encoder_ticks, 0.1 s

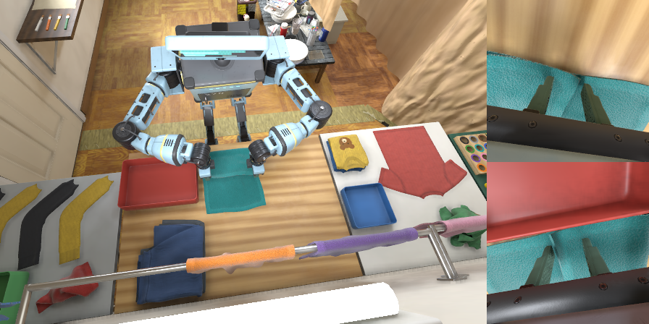R joints 117 35 -88 107 86 -91 -19, 490 -139 812, -1 0 -100, -100 0 1, 44. L joints 120 27 -91 98 88 -87 -18, 509 92 811, -2 -1 -100, 100 1 -2, 43. Torso joints 319. Base. Camera 939 -58 1835, -43 9 -90, 16 99 2
3374,2450,1052,3262,3021,1018,1835,44,3409,2354,1007,3168,3050,1054,1842,43,319,0,0,2048

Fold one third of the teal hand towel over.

3372,2458,1047,3278,2968,1041,1845,44,3411,2358,999,3185,2998,1074,1858,43,319,0,0,2048
